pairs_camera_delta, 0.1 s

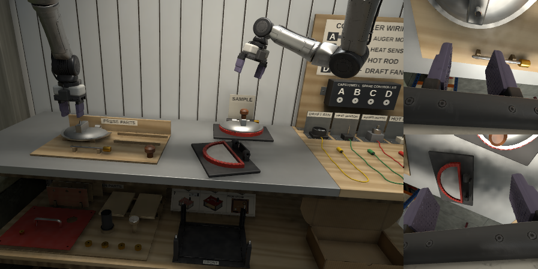R 191 -254 1103, -30 90 30, 86 13 49, 94. L -480 -80 1007, -4 93 35, 100 6 -5, 46. Base. Camera 433, 5 -93 -35

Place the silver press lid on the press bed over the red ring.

R: position x=+0 y=+0 z=+0 | L: position x=+0 y=+1 z=+7 | base forward=+0 left=+0 turn_left=+0.0
